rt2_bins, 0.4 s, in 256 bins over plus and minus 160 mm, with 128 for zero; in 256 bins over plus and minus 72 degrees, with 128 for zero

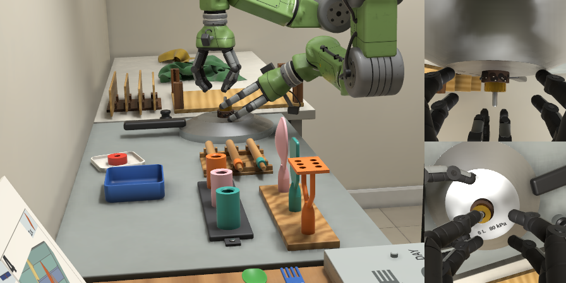R 440 -39 917, 1 0 -100, 100 -1 1, 32, tips 19 -24 147, 18 24 147, -18 24 146, -18 -24 146. L 389 -33 867, 86 -7 -51, 8 100 0, 98, tips 18 57 147, 18 -57 147, -18 -57 147, -18 57 147. Base. Camera -9 1637 1236, 26 -93 -26, -97 -26 -4

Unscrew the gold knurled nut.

0 114 132 129 128 128 125 190 128 128 128 128 128 128 128 128 128 128 128 128 128 128 128 128 128 128 53 128 128 128 128 128 128 128 128 128 128 128 128 128 128 128
